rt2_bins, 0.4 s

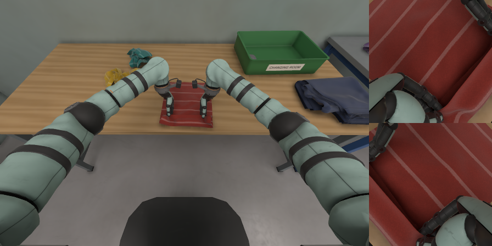R 520 -83 26, -71 9 -69, 70 6 -71, 0, tips 13 30 105, 19 41 105, 2 39 105. L 529 69 26, -72 1 -69, -68 16 71, 0, tips 14 -34 103, 19 -45 105, 4 -44 104. Base. Head 0 48. Camera 149 0 533, 55 0 -84, 0 -100 0

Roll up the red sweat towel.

0 125 127 132 128 128 128 232 126 107 134 130 150 134 127 144 131 125 129 132 128 128 128 223 126 148 133 129 111 132 127 117 130 128 128 128 128 128
